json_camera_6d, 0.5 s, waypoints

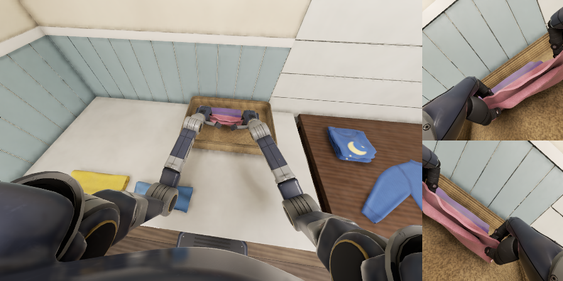R 183 -104 797, -3 19 98, 6 -98 19, 3, tips 17 34 124, 22 53 126, 4 53 125, -12 47 121, -27 49 109. L -12 -127 813, 15 21 97, -18 97 -18, 5, tips 17 -32 125, 23 -51 126, 4 -52 125, -12 -48 121, -28 -49 109. Base. Head 8 55. Camera 663, 0 -57 -82
{"right": {"position": [0.183, -0.104, 0.797], "rotation": [-0.998, -0.060, -0.019, 0.055, -0.979, 0.194], "gripper": 0.003, "thumb": [0.017, 0.034, 0.124], "index": [0.022, 0.053, 0.126], "middle": [0.004, 0.053, 0.125], "ring": [-0.012, 0.047, 0.121], "little": [-0.027, 0.049, 0.109]}, "left": {"position": [-0.012, -0.127, 0.813], "rotation": [0.973, 0.142, -0.183, -0.175, 0.968, -0.182], "gripper": 0.005, "thumb": [0.017, -0.032, 0.125], "index": [0.023, -0.051, 0.126], "middle": [0.004, -0.052, 0.125], "ring": [-0.012, -0.048, 0.121], "little": [-0.028, -0.049, 0.109]}, "base": [0.000, 0.000, 0.000], "head": [0.139, 0.958]}

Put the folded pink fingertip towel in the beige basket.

{"right": {"position": [0.178, -0.069, 0.799], "rotation": [-0.998, -0.062, -0.014, 0.056, -0.958, 0.280], "gripper": 0.000, "thumb": [0.016, 0.050, 0.119], "index": [0.020, 0.040, 0.122], "middle": [0.004, 0.050, 0.124], "ring": [-0.013, 0.048, 0.122], "little": [-0.027, 0.049, 0.109]}, "left": {"position": [-0.016, -0.093, 0.815], "rotation": [0.974, 0.136, -0.180, -0.182, 0.945, -0.272], "gripper": 0.000, "thumb": [0.016, -0.048, 0.120], "index": [0.020, -0.040, 0.121], "middle": [0.004, -0.048, 0.123], "ring": [-0.012, -0.046, 0.121], "little": [-0.028, -0.049, 0.109]}, "base": [0.000, 0.000, 0.000], "head": [0.139, 0.957]}
